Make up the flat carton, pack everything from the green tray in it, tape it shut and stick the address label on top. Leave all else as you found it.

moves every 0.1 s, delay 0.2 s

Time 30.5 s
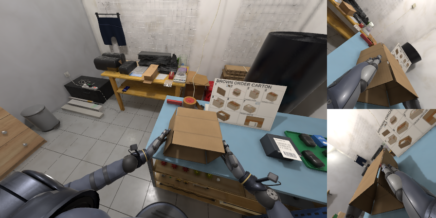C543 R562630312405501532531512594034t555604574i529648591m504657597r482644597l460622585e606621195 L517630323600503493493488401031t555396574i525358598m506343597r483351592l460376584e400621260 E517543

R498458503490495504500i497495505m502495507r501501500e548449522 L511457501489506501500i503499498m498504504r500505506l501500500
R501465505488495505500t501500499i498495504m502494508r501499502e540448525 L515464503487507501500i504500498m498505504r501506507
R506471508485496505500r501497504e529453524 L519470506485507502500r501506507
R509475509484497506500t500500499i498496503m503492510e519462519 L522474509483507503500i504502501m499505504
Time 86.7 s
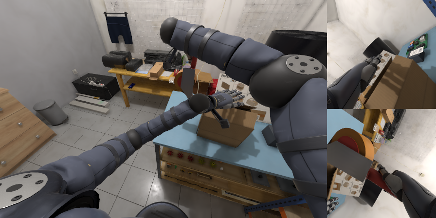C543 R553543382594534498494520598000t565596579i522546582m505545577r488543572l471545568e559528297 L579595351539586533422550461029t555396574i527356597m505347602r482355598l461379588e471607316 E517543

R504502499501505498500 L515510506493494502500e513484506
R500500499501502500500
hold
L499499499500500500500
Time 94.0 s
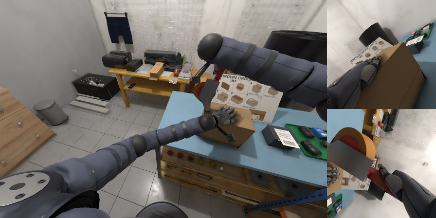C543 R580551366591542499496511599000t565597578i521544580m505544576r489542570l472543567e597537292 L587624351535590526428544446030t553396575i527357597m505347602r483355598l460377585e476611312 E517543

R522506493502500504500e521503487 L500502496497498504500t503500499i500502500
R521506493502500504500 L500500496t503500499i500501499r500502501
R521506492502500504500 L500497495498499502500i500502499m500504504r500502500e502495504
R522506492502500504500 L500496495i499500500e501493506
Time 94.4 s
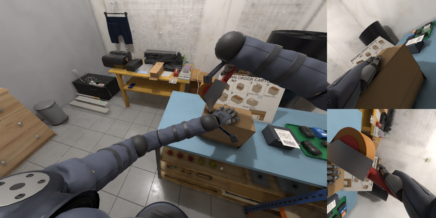C543 R588552362586551501495508600000t565597578i521543579m505544576r489541570l472543567e606539286 L587623350533591526429542444027t554396575i527359599m505348604r483357600l460377585e476611311 E517543

R519506493501500503500 L500495496499499501500i500499500r501500498e501493506
R515505495501500502500 L501495497499499501500m500500501r500497496e501493506
R509504497500500501500 Lm500497497r500496497e500494505
L500499500i500499500m500496495
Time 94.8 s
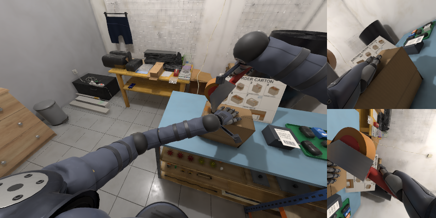C543 R597554359582558502495503600000t565597578i521544579m505544576r489541570l472543567e615541280 L587621347531591526429541442025t555396574i526359598m504352607r483359601l460377585e477609313 E517543

Li500499499m500497496
Li500498499
Lm500499499
R503503500 L498500497
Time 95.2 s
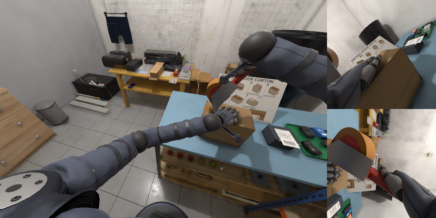C543 R599554358580559503495503600000t565597578i521544580m505544576r489541570l472543567e617542278 L587620347531592525429540442028t555396574i527358598m504348603r483355597l460377585e477607314 E517543

R508505498500500500500 L493499492i500499499
R516506494501500502500 L487499485i500499498
R524508491501500503500 L483499477
R528508490501500503500 L481499473l500501501
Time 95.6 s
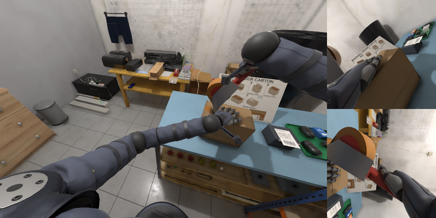C543 R601555357579561503495501600000t565597578i521544579m505544576r489541570l472543567e618542277 L585620344531592525429540442029t555396574i527356596m504347602r483355597l460377585e476608314 E517543

R529508490501500503500 L479498473i500499498l499500501e483510495
R528508490501500503500 L479498474e485509496
R528509490501500503500 L481499477e488508495
R528510490501499503500 L486500481i500498497e491507496
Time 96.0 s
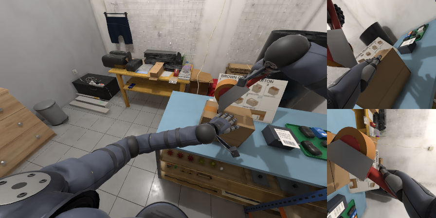C543 R611558354574567505495498600000t565597577i521544579m505544576r489541570l472543567e626546269 L577619334531592526429540442028t555396574i527358599m504347602r483355597l461377585e469613311 E517543

R528510490501499503500 L491499486
R528510489501500503500m500500495e512505477 L494500491
R528510490500500502500r500500496e511504477
R527510490500500502500e510505477 L499500500
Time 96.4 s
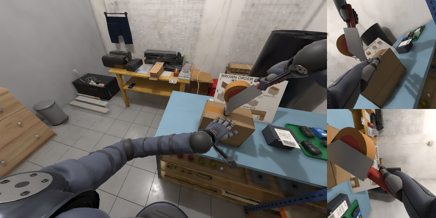C543 R624561349567574508495493600000t565597577i521543579m505543575r489541570l472543567e633550258 L570618325531592525429540442028t555396574i526359600m504347602r483355597l460377586e464616310 E517543

R527511490501500502500 L500500500
R528511490501500502500
R529511489501500502500
R528511490501500502500 L501500503
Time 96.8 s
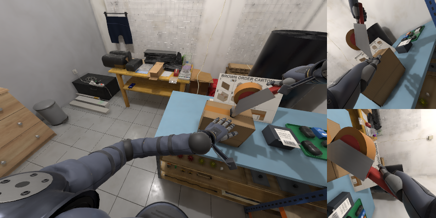C543 R635564344561579510496490599000t565597577i521543579m505543575r489541570l472543567e638552247 L570618324531592525429540442028t555396574i526359600m504347602r483355597l460377586e464616309 E517543

R526511490500500502500 L501500508
R525511491500500501500 L501500515
R524511492501500501500 L502500521
R523512492501500502500 L504501528
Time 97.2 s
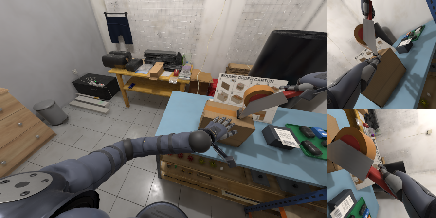C543 R646568340554583513497487599000t565597577i521543579m505543575r489541570l472543567e640555238 L570618326531592525429540442028t555396574i526359600m504347602r483355597l460377586e464616310 E517543

R522512492500500502500 L505501534
R521512493500500502500 L505501536e499488510
R521512493501500502500 L504504533e499489509
R520512492501499501500 L502509525
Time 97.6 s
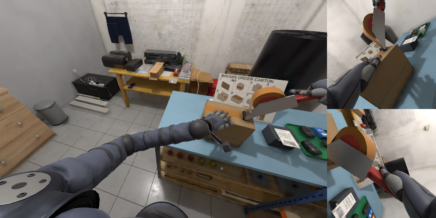C543 R655572336547587516498483599000t565597577i521543579m505543575r489541570l472543567e642556230 L572618339530592525429539442028t555396574i526359600m504347602r483355597l460377586e463613313 E517543

R521512492500500501500 L501516513
R519510493500500501500 L501518505
R515509495500500500500 L500517501
R510507497499500499500 L499516500
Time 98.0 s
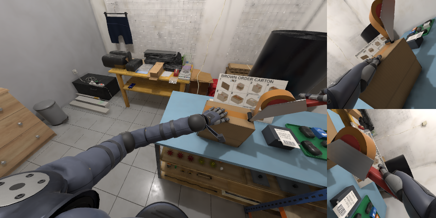C543 R662575333541589518499480598000t565597577i521544579m505543575r489541570l472543567e642558224 L573622348531592525429540442028t555396574i526358599m504347602r483355597l460377586e463611315 E517543

Li501501501r500502502l500502502
Li501504504
R502503502 Lt500501501i501504504m500502503r500503503l500502501
Li501504503m500503504r500503504l500501500
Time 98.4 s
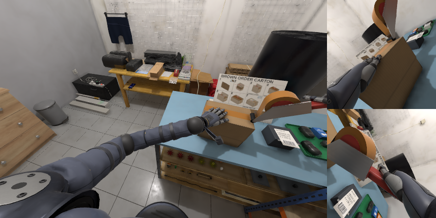C543 R666577332538590520500479598000t565597577i521543579m505543575r489541570l472543567e642558223 L573624349534590527430543443031t555395573i526355595m504345599r483353595l460377585e462613314 E517543

R504503501 Li501504503m500504505
R507504499499500498500 Lt500501502i502502500r499504504
R512505497499500499500 Lt499501502i501504503m500504505l500499499
R517506495499500500500 Li502502500m500505506r499504505
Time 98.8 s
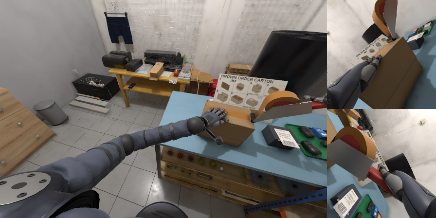C543 R666577332538590520500479598000t565597577i521543579m505543575r489541570l472543567e643558223 L573624349534590528430544443031t555396573i526355595m504345600r483354596l460377584e462613314 E517543

R516507495500500501500 Lt500501502i501502499m500505506r499504505
R513504496i500499495l500500498 Lt499501502i501502500l500501502
R509506497502500503500 Li501502501r500505506
R507509498502500505500 Lt500501503i500502503r500506506l500501501
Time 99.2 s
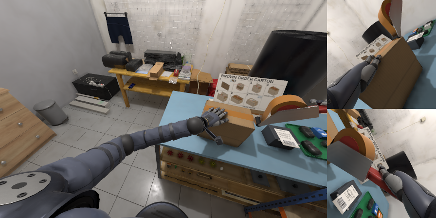C543 R673580329537591520500479598000t565596578i521543580m505543576r489541570l472543566e642558220 L573624349534590528430544443030t555395573i527356593m504344599r482353595l460376583e462613314 E517543

R505511499502500506500r499500495 Lt499501503r500506507l500501501
R504511500502500506500l500500498 Li500502504m501506507l500501501
R503510500503500506500 Lt501502503r500506507l500501502
R500509501503500507500 Li500502504m501506507
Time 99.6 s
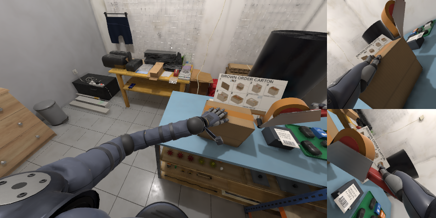C543 R675584328533592521501477597000t565596578i521543580m505543576r488541570l472543566e642559219 L573624349534590528430544443030t555396574i528356594m504345600r482354596l460377584e462613314 E517543

R496508503502500507500
R491506505502500506500 Li499502504
R490507505502500506500 Lt502502502i499503504
R492510504502500505500 Li499503504m501506506
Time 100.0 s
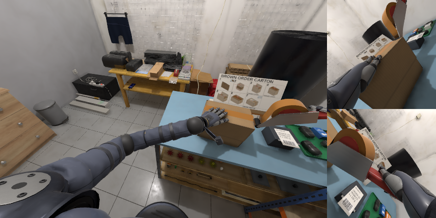C543 R675589328526593524503474596000t565596579i521543580m505543576r488541570l472542566e642560218 L573624349534590528430544443030t555396575i528356595m504345601r482354597l460377585e462613314 E517543

R493512504502500505500m500500494l500500498 Ll500501500
R495514503i501499494 Lt502502501m501507506
R496516503 Lm501507507r501506506l500499498
R496516503501500504500 Li499503504m501507507l501501500
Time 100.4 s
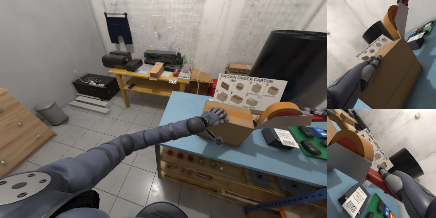C543 R673593329523594526504473596000t565596580i521542580m505542576r488540570l472542566e642561217 L573624349534590528431544443030t555396575i527356596m504346601r482355597l460377586e461613314 E517543

R498508503500500502500i500500493 Lt501501501m501508508l501501501
R500496502498500497500 Lt504502501l500500501
R503485500497501491500m500501494e501493501 Li499502502r501506506
R507477497495501488500r500501495 Li499503503m501508509
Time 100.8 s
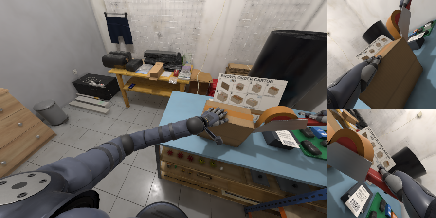C543 R673599329525594525503474596000t565596579i521541579m505542576r488540570l472542566e642562217 L573624349534590528430544443030t555396574i527356596m504346601r482355597l461378585e461613314 E517543

R510470496494500487500 Lt501501501i499502502m501509509
R512465496494500487500 Lt501501501i498504504r500506507
R511460497495500488500 L499511500m500508509
R508457498495500489500 L499508500m500509509
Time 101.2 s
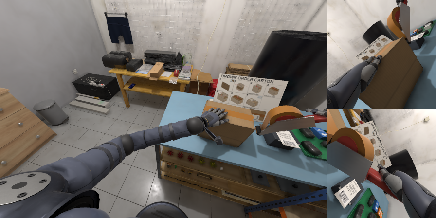C543 R676590327542589518499480598000t565596579i521541579m505542575r488540570l472542566e642559218 L573624349534590528430544444031t556397574i527356596m505346601r483355597l460377585e462613314 E517543

R502455501496500490500 L499500500m500508509r500506506
R493455504497500492500 L499490500t501500500
R485455507497500494500 L499479500t499499499i499503503r499504504
R479454508497501494500e498487523 L499470499i500499499m500505505r499500500
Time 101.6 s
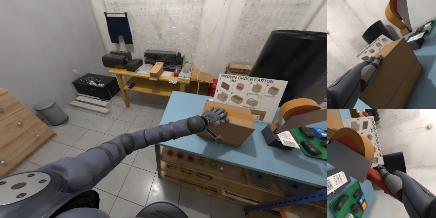C543 R680568326560579511495489599000t565596579i521541579m505542575r488540570l472542566e642557221 L573622349533590527430543443029t557397575i526359599m505349605r483358600l460377585e462612314 E517543

R479459507498501495500e497484520 L499470499i501497497m500496496r500496496
R484469505499500497500e497488515 L499477499m499494494r500495495e505488509
R491481502499500499500 L500486499m499494493
R496492501 L500493499m500496495r500498498
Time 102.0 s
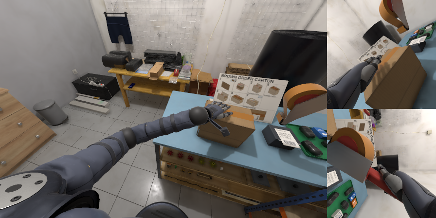C543 R673549329568573508495494600000t565596579i521541579m505542575r488540570l472542566e641550230 L573611349531592525429540442027t556396574i526358598m505352608r482358600l460377585e465606318 E517543

Lm500498497
hold
L499500500
hold
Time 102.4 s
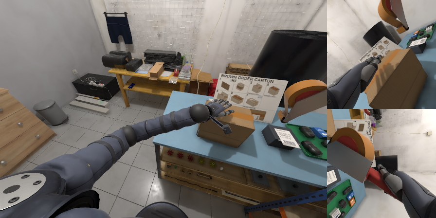C543 R671547329569572507495495600000t565596579i521541579m505542575r488540570l472542566e641550232 L572609348531592525429540442029t556396574i527357597m504347602r482355597l460377585e465605319 E517543

hold
R498499499 L499500500
L498500500
R498498499
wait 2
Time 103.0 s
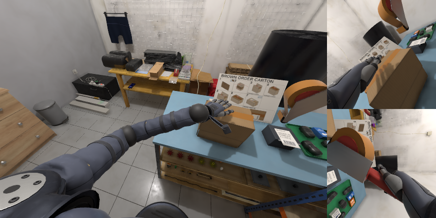C543 R671547329569572507495495600000t565596579i521541579m505542575r488540570l472542566e641550232 L572609349531592525429540442029t556396574i527357597m504347602r482355597l460377585e465605319 E517543

R498496500501501504500
R497494501502501507500
R496490503503502511500
R496488504504504514500
R496487505505504516500
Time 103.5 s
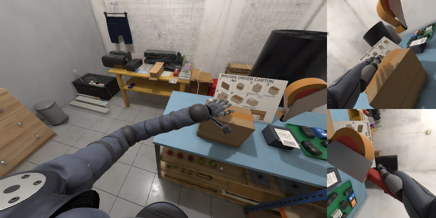C543 R670546329566575507496493600000t565596579i521541579m505542575r488540570l472542566e640549233 L572609349531592525429540442029t556396574i527357597m504347602r482355597l460377585e465605319 E517543

R496487505505504516500
R497487504504504516500
R496488503504504515500
R497490503504503512500
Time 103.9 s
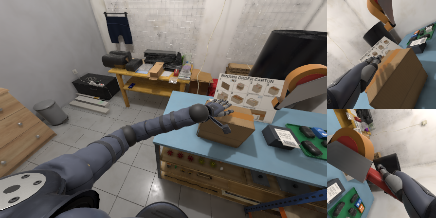C543 R669542331552585509503488599000t565596579i521541579m505542575r488540570l472542566e639547238 L572609349531592525429540442029t556396574i527357597m504347602r482355597l460377585e465605319 E517543

R498492502503502508500
R498495500502501505500
hold
hold
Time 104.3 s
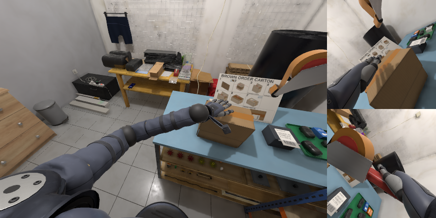C543 R667538333536593511511484598000t565596579i521541579m505542575r488540570l472542566e638544242 L572609349531592525429540442029t556396574i527357597m504347602r482355597l460377585e465605319 E517543

hold
R480489502499500498500 L500499498
R461479505498499495500 L500498496
R452474507498499494500e493484512 L498496495
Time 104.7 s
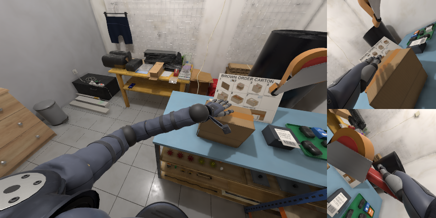C543 R666538333535593511511484598000t565596579i521541579m505542575r488540570l472542566e638544242 L572609349531592525429540442029t556396574i527357597m504347602r482355597l460377585e465605319 E517543

R451475508498499494500 L498496496
R452478508497499494500 L500497496
R453482509497499493500 L502497497
R453484510497499493500 L503497498
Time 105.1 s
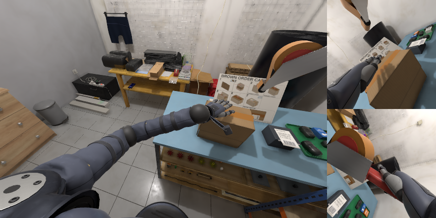C543 R646528337546588508508487599000t565596579i521541579m505542575r488540570l472542566e635539248 L572608347531592525429540442029t556396574i527357597m504347602r482355597l460377585e466605319 E517543

R452485511497499493500 L502497498
R451487512497499492500 L502496498
R450490514496498492500e476481525 L503496498
R451493515496498492500e474481525 L504497499
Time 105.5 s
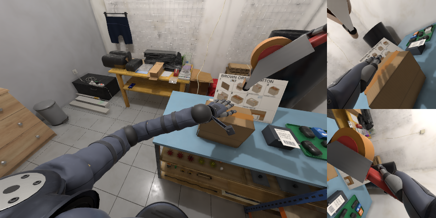C543 R628522341556583504505491599000t565596579i521541579m505542575r488540570l472542566e628532258 L573607346531592525429540442029t556396574i527357597m504347602r482355597l460377585e466604319 E517543

R452496516497499492500e472484526 L505497500
R452500518497498491500 L506496501
R453503519496498491500 L506496501
R454507520496498491500 L506496502
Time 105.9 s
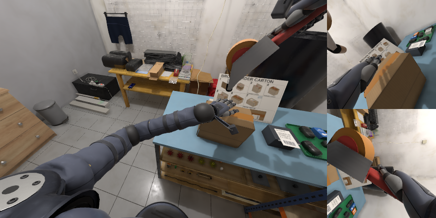C543 R605519348569572501502497600000t565596579i521541579m505542575r488540570l472542566e617524270 L576605346531592525429540442029t556396574i527357597m504347602r482355597l460377585e469603319 E517543

R455510520496499490500 L507497503
R456514522496499490500 L509497503
R458517523496498490500e461499522 L509496504
R460520523496498490500e461502520 L509496505
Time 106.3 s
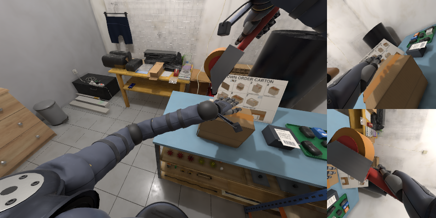C543 R585523357581559497500505600000t565596579i521541579m505542575r488540570l472542566e601521282 L579604347530592525429539442029t556396574i527357597m504347602r482355597l460377585e472602319 E517543

R462522523497498491500e460507520 L510496505
R464526524497498491500e461512518 L510497505
R466528524496498491500e458514517 L510497506
R468530525496498491500e457517515 L511497506e507490503
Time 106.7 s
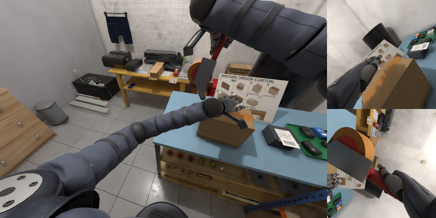C543 R568532368590544496499511599000t565596579i521541579m505542575r488540570l472542566e583522291 L583602349530592525429539442029t556396574i527357597m504347602r482355597l460377585e476599320 E517543

R472528523497498492500 L509497506e505488505
R483518513499498495500 L505498504
hold
hold
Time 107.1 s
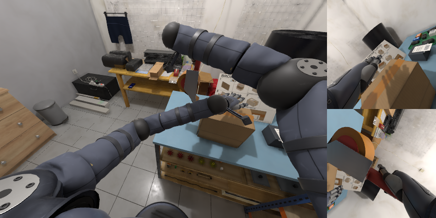C543 R555544378595531496499518598000t565596578i521541579m505542575r488540570l472542566e564530298 L588601352531592525429539442029t556396574i527357597m504347602r482355597l460377585e480595320 E517543

L501499498
hold
hold
R498505500499500500500 L499505499
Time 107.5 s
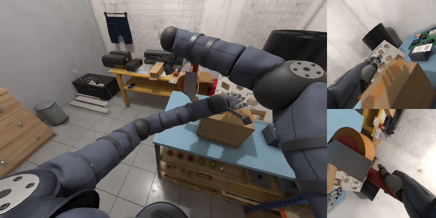C543 R555544379595530497498517599000t565596578i521541579m505542575r488540570l472542566e562531299 L588601352531592525429540442029t556396574i527357597m504347602r482355597l460377585e479595321 E517543

R499512500499500499500 L500512497
R499520500499500499500 L499521496
R498525500499500498500 L498526496
R498524500499500498500 L498527496
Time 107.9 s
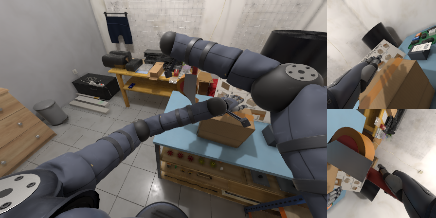C543 R555548379596528496498518598000t565596578i521541579m505542575r488540570l472542566e563532299 L588605352531592525429540442029t556396574i527357597m504347602r482355597l460377585e479596320 E517543

R498520500499500499500 L499525496
R500516499499500499500e501513503 L499523497
R501514498e502514504 L499521497
R502512499500500500500 L499521498
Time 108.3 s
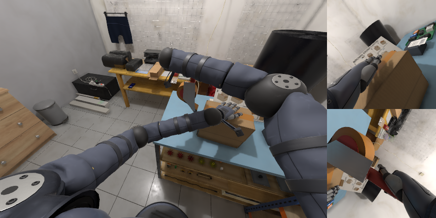C543 R554558379597524496499520598000t565596578i521541579m505542575r488540570l472542566e563538300 L587616350531592525429540442029t556396574i527357597m504347602r482355597l460377585e477603317 E517543

R501511499500500500500 L499519498
R500509498 L499515498m500501501r500499499
R500505499500500500500 L499514498t499499500m500501502r500501500
R502502500 L499513499m500501502r500501501
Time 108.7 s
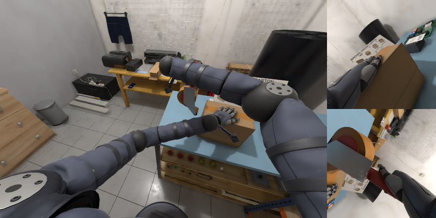C543 R555564379597523496499521598000t565596578i521541579m505542575r488540570l472542566e564543301 L587624350532591526430541442031t556396574i526355595m504345599r482353595l460377585e476607314 E517543

R502501501 Lt500501502i501503504m501502503
Li501504505m501504505r501503504
Lr501505505
Li502505505m501505506r501505505l501502502
